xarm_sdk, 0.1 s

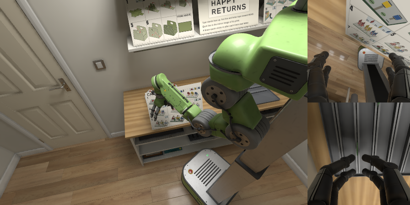R 412 -551 104, 0 1 -100, -89 46 0, 13, tips 19 -15 147, 18 15 146, -18 15 147, -18 -15 146. L 404 219 219, 0 0 -100, 0 -100 0, 126, tips 18 74 147, 18 -74 147, -18 -74 147, -18 74 147. Base. Camera -68 560 932, 59 -36 -73, -60 -79 -10
right.set_servo_cartesian([411.9, -550.6, 103.8, 179.7, 0.8, -117.3])
right.set_gripper_position(90)
right.move_thumb(18.6, -14.7, 146.9)
right.move_index(18.4, 14.7, 146.1)
right.move_middle(-18.4, 15.0, 146.9)
right.move_ring(-18.4, -14.8, 146.1)
left.set_servo_cartesian([404.5, 218.6, 218.8, -179.9, 0.0, 0.0])
left.set_gripper_position(850)
left.move_thumb(18.4, 74.0, 146.6)
left.move_index(18.4, -74.1, 146.5)
left.move_middle(-18.4, -74.1, 146.5)
left.move_ring(-18.4, 74.1, 146.5)
base.move(0.0, 0.0, 0.0)

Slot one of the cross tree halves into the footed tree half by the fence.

right.set_servo_cartesian([399.9, -566.6, 102.6, 179.8, 0.4, -117.3])
right.set_gripper_position(88)
right.move_index(18.4, 14.0, 146.1)
right.move_middle(-18.4, 14.9, 147.0)
right.move_ring(-18.4, -14.9, 146.0)
left.set_servo_cartesian([404.6, 218.7, 218.8, -180.0, 0.1, 0.0])
base.move(-0.1, -0.1, 0.0)
